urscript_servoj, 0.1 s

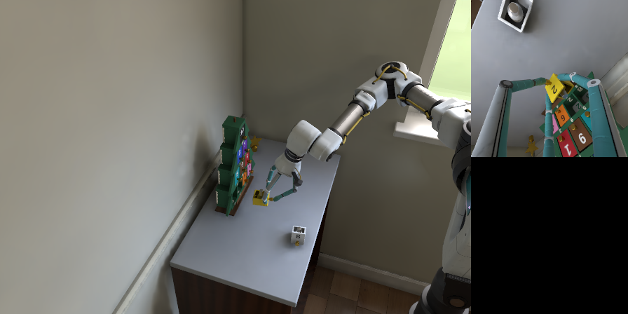R joints 88 56 -105 123 61 -68 66, 572 -199 868, 30 5 -95, 94 14 30, 36, tips 0 -15 199, 25 13 202, -26 13 202. Torso joints 361. Base. Camera 294 797 1912, 29 -71 -64, -93 -37 -1
servoj([1.5308, 0.9688, -1.8382, 2.1489, 1.0594, -1.1825, 1.1552])
rq_move(203)
set_thumb([0.000, -0.015, 0.199])
set_index([0.025, 0.013, 0.202])
set_middle([-0.026, 0.013, 0.202])
set_torso([0.361])
set_base([0.000, 0.000, 0.0000])

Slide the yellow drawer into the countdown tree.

servoj([1.5097, 0.9296, -1.8202, 2.0103, 1.0693, -1.1762, 1.1942])
rq_move(224)
set_index([0.000, 0.008, 0.196])
set_middle([-0.001, 0.010, 0.196])
set_base([0.000, 0.000, -0.0001])
